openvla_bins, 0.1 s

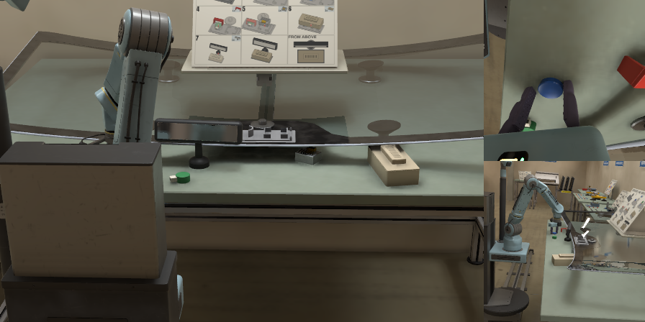R -302 31 1975, 2 92 39, -61 -30 74, 47. Base. Camera 1632, -1 -93 -38

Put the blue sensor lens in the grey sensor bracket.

128 128 128 128 128 128 166 128 128 128
